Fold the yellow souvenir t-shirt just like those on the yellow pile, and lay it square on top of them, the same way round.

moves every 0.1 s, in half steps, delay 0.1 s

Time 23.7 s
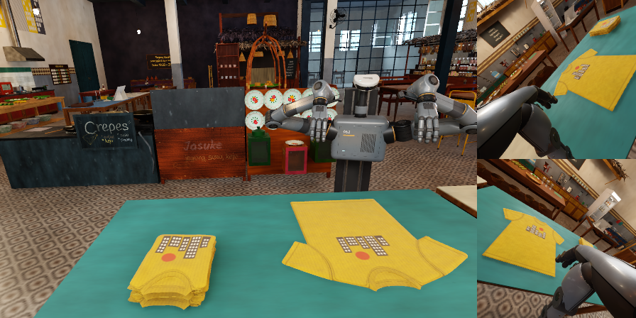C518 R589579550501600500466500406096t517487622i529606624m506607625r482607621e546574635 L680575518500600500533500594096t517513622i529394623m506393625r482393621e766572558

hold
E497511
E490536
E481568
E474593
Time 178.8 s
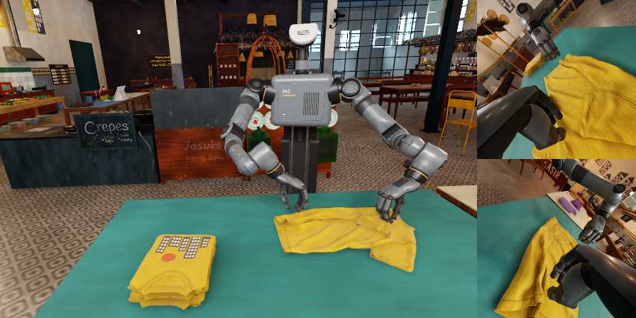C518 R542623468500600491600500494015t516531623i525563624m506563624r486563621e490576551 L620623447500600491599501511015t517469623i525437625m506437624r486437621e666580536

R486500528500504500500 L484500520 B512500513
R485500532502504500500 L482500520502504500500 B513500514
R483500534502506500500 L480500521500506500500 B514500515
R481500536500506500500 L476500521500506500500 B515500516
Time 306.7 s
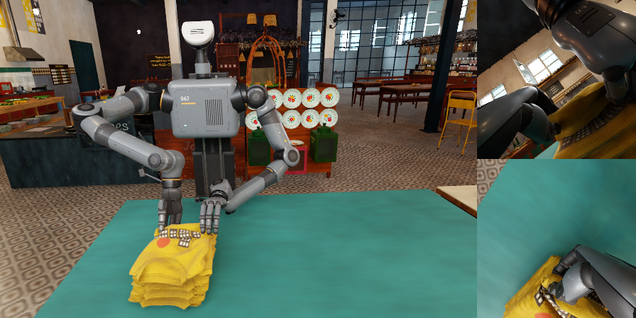C518 R434622435493555417504583555004t518537623i524558625m506558625r487551622e366541487 L471621432494562422505578562001t511458622i524442625m506440626r487450621e548597533

R500498502516500499500 L500500504514500499500
R500500502516500499500e506496496 L500498504514500499500
R500500504518500499500 L502500504514500497500
R500498504518500499500 L502500504514500497500
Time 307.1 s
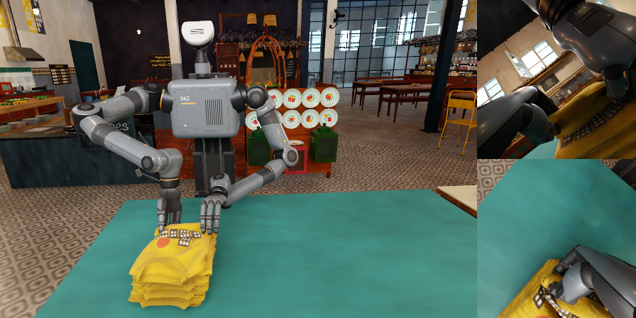C518 R434622435494566425505575565004t518537623i524558625m506558625r487552622e367541487 L471622433495571429505571570001t511458622i524442625m506440626r487450621e547598536

R500498502516500499500 L502500504514500499500
R500500502516500499500 L500500502514500499500
R500500502514500499500 L500500502512500499500
R500500502510500499500 L500498502508500500500
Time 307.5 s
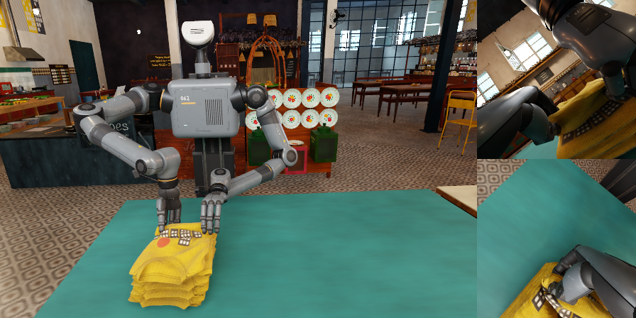C518 R434622436495575434506566575004t518538623i525558625m506558625r487552622e368541486 L471622434495578437506563578001t511459622i524442625m506441626r487450621e546598537

R500500502506500500500 L500500502506500500500
R498500502504500500500 L500500502
hold
R500500500
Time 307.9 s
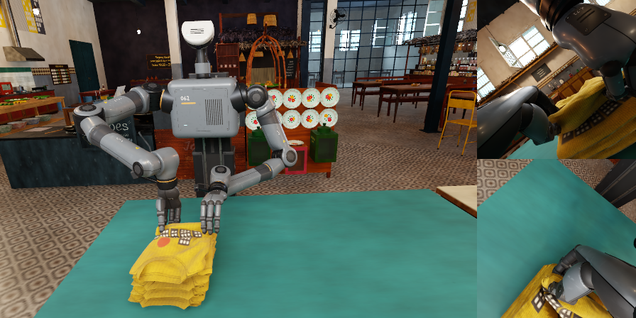C518 R434622437495578438506562578004t518538623i525559625m506558625r487552622e368542486 L471622434495581441506559580001t511459622i524442625m506441626r487450621e546598536

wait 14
R500500502t504534483r500499499 L500498502
R500498502t502526488i499483493m500491495r500501499 Lt508477490i499516493m500511495r500498500
R500498502t500508497i500495498m500499498r499507500 L500498504t506496498i500504497m500502497r499492500
R500496504t499498500i500500499m500500499r499506500 L500498504t505505501i500500499m500501498r499492500
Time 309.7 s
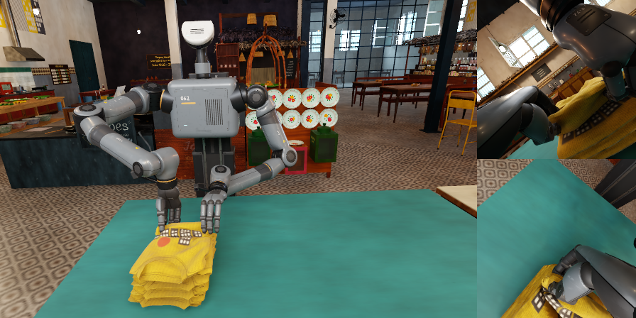C518 R434622437495578438506562578004t518538623i525559625m506559625r487553621e368541486 L471622434496581441506559580001t511459622i524442625m506441626r487450621e546598537

Rt499491500i501506499m500506499r499508499 L500496502t505512502i501494500m500495499r499489500
R500496502t499495500i500502499m500501499r500504499 L500496502t505509502i500497501m500497500r500495500
Rt499491500i501507499m500506499r499507500 L500496502t503512501i501492500m500493500r499492500
R500498502t499490500i501508500m500508500r499510500 L500498502t501510500i501491500m500491500r499491500
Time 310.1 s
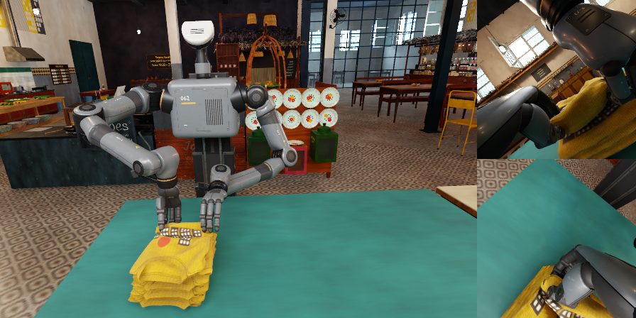C518 R434621438495579438506562578015t517531623i525563624m506563624r486561621e368541486 L471621435496581441506559580014t517469624i525437625m506438624r486439621e546598537

R500498502t500492500 L500498502t499507500i501493500m500493500
hold
Rt500499500 Lt499500500r500498500
hold
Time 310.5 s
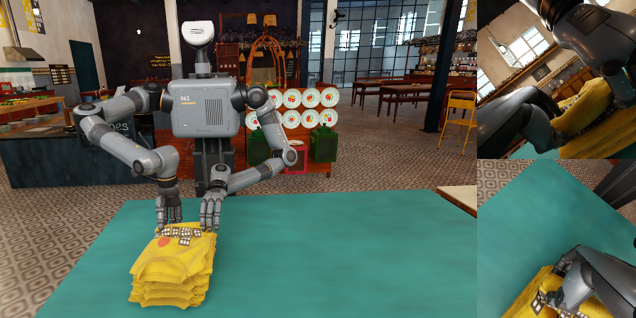C518 R434621438495579438506562578032t517522623i526570624m506571624r485571621e368541486 L471621435496581441506559580031t517478624i526430625m506430624r485430621e547598537

hold
Rt500501500
hold
R500500504t500503500m500499500r500496500 L500500504
R500502508t501507499i500497500m500498500r500495500 L500500508
R501502514t501510498i500495499m500497499 L501502512
R501502518r500497500 L501502516
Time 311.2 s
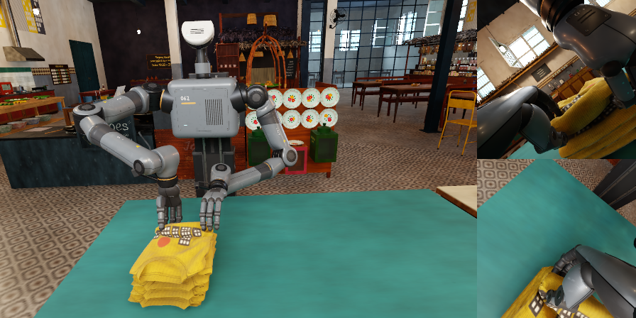C518 R434621439495579438506562578026t517527623i526569624m506570624r486567621e368541487 L471621436495581441506559580031t517477624i526430625m506430625r485429621e547598538

R501502520502500500500t500503500i500498500m500498500r500497500 L503504520502500500500
R501502522t500498501i500501501 L503504522e511498509
R501504524502500500500 L501504524502500500500
R502504526504500500500t500497501m500499500r500498500 L501504524504500500500
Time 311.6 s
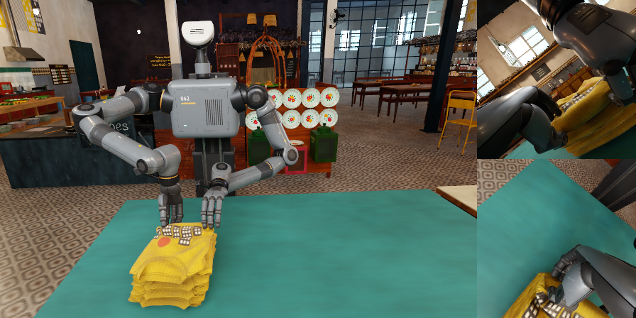C518 R434622444495579439506561579020t517531622i525567624m506567624r486564621e366541487 L472622441495581442506558581031t517477624i526430625m506430625r485429621e548598540

R503504524 L499504524
R501504524502500500500t499493501i500503500m500504500r499507500 L501504524504500500500
R499502522504500500500 L505502522
R497500520 L505500520506500500500
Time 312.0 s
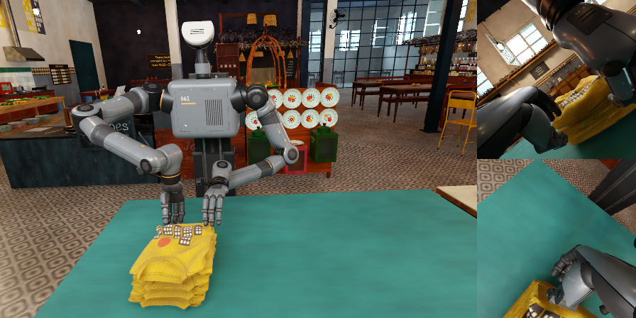C518 R435623449495580441506560580026t517526623i526569624m506569624r486566621e365542488 L472623446495583444506556583031t517477624i526430625m506430625r485429621e549598544

R497496518t500498500 L507496518506500500500
R495494518502500500500 L509494517506500498500
R495490518 L509490515508500498500
R493488518502500500500 L507486516508500500500
